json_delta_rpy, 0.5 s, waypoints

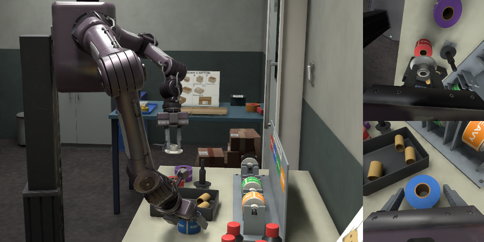R 337 -283 29, 51 53 -68, 72 -70 0, 90. L 339 78 163, 0 -34 -94, 100 -1 0, 27. Base. Camera 99 -1625 614, 15 97 -20, 99 -15 0

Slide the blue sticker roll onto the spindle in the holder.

{"right": {"position": {"x": -0.3, "y": 0.0, "z": -2.1}, "grip": 0.52}, "left": {"position": {"x": 0.1, "y": 0.1, "z": 0.0}, "grip": 0.00}, "base": {"forward": -0.1, "left": -0.1, "turn_left": 0.0}}
